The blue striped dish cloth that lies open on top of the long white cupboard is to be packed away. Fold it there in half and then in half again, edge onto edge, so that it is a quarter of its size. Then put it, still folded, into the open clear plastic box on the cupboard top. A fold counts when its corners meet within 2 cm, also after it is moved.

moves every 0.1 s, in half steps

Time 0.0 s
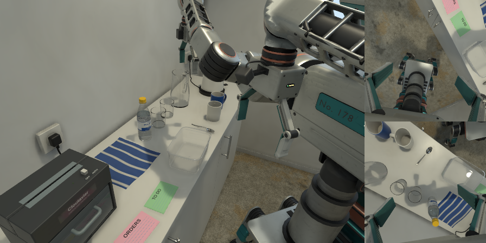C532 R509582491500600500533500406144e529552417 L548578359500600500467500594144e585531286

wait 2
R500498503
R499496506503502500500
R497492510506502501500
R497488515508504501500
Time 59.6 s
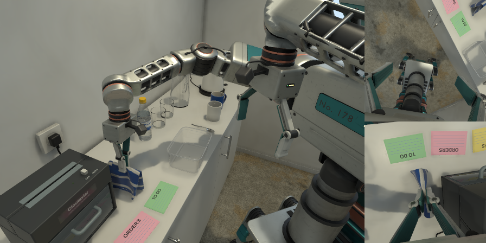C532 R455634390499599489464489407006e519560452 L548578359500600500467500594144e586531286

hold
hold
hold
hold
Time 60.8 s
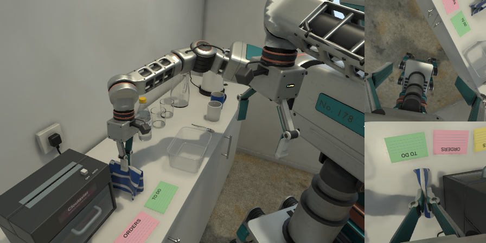C532 R457636394495599484464484408006e520560460 L548578359500600500467500594144e585531286

R527526568475502517500e526506652
R529532571471500515500e533524651
R531536570469500512500e540542644
R528540569469498509500e547554633
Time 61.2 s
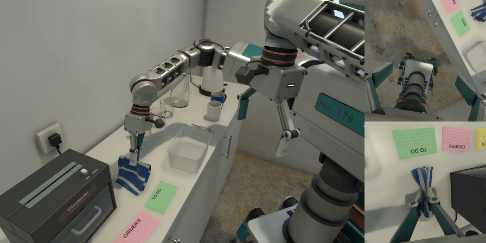C532 R461641405486594470466467412006e525563486 L548578359500600500467500594144e586531286

R528544569470500508500e551556619
R526546566473500508500
R524548565475500510500
R527552565477500510500
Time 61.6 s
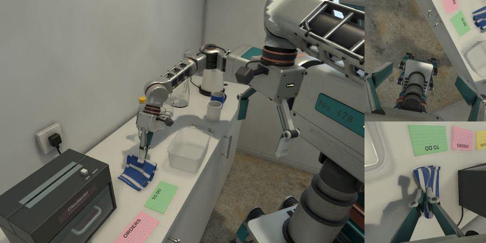C532 R466650418481586453469449420006e535573506 L548578359500600500467500594144e586531286

R526554563481500512500
R521546554487500510500
R519534541492502509500
R511518524
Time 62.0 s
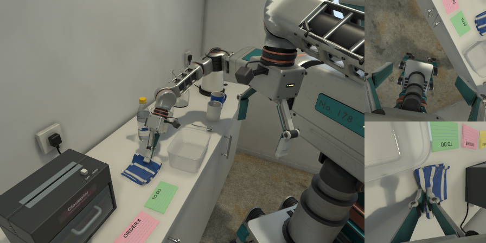C532 R470658427475580446472441425006e544579518 L548578359500600500467500594144e585531286

R506510511
hold
hold
hold
R501494502501500502512
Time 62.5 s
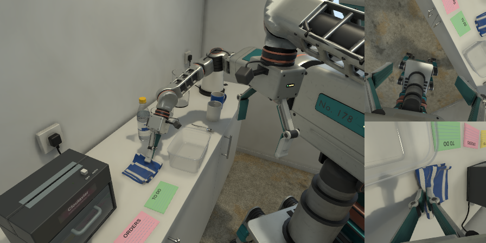C532 R471658428475580446472440425006e545580519 L548578359500600500467500594144e585531286

R501490504501500502521
R505480514
R509472521502500499519
R510466523506500495500
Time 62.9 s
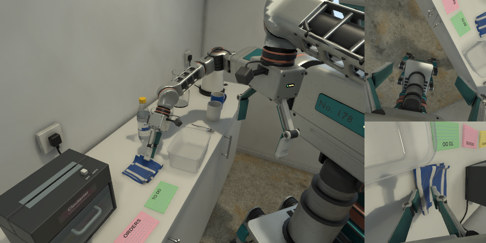C532 R471655430474580447472441424030e547579521 L548578359500600500467500594144e585531286

R508466517514500492505
R503468508526500488500
R500468503533500484504
R496468498538500481500
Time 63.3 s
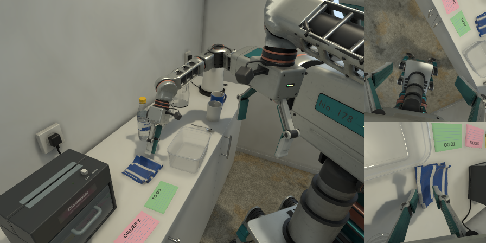C532 R472650432480588457469453418040e545575518 L548578359500600500467500594144e585531286

R496468495538500481500e444442430
R495470491540500480500e442438418
R493470488541500481500e442442408
R493474485539500482500
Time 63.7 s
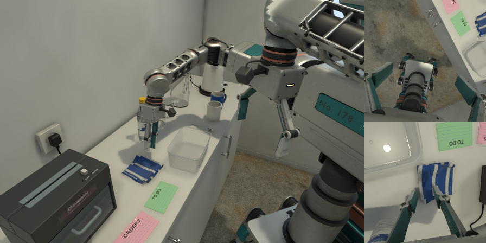C532 R472645431489597476465474410040e535565505 L548578359500600500467500594144e586531286

R492478483535500483500
R493482488527500486500
R495486491520500493500
R499494496512500496500
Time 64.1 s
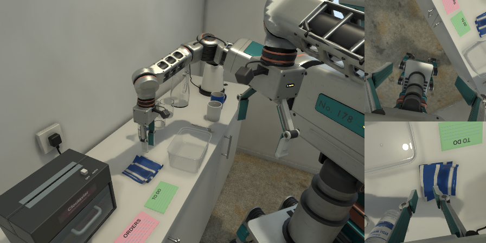C532 R470641429500600497463497407040e528559490 L548578359500600500467500594144e585531286

hold
R500500500
R500500500
hold
R500502500
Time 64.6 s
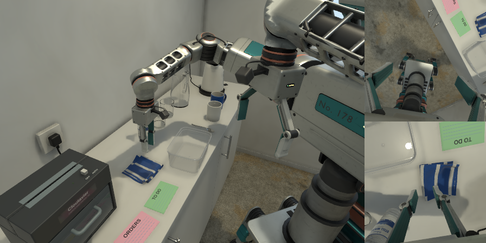C532 R470640428500600500463500407040e527558488 L548578359500600500467500594144e585531286

R504514505496506501500
R506530511492512503500
R508552517491518505500
R509566515489520506500
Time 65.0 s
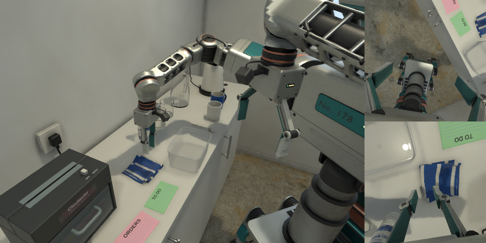C532 R471645430499600497458496409040e528561492 L548578359500600500467500594144e585531286

R506572511492516503500
R504568505
R501556502
R500542500500500500490
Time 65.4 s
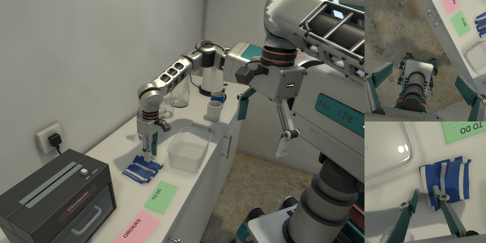C532 R472656431497600494452493413040e528568495 L548578359500600500467500594144e585531286

R498524497
R495510491500500500480
R493502488
R493500488500500500490
